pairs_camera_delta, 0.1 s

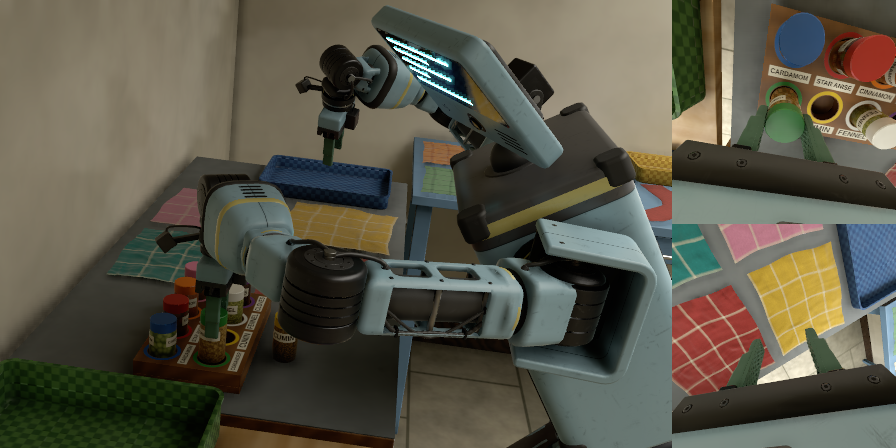R -7 -156 1799, -9 75 66, 30 -61 73, 54. L -188 154 1305, -12 93 35, 11 -33 94, 41. Base. Camera 720, 11 -93 -35

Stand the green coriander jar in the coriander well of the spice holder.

R: position x=+0 y=+0 z=+0 | L: position x=-1 y=+7 z=+3 grip=-5
